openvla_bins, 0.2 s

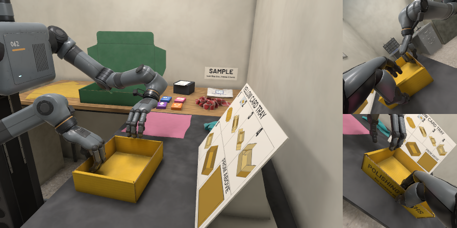R -247 159 739, -1 93 36, 99 7 -15, 0, tips 16 42 124, 24 56 124, 6 54 125, -13 53 120. L -126 68 839, -11 99 1, 27 2 96, 58, tips 17 -9 123, 27 -83 125, 6 -84 125, -16 -84 121. Base. Camera 444, 1 -93 -35

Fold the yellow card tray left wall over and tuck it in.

128 128 128 128 128 128 1 128 128 128 128 128 128 128 128 128 128 128 128 131 126 135 120 128 129 155 128 128 128 128 128 128 128 128 128 128 128 128 128 128 128
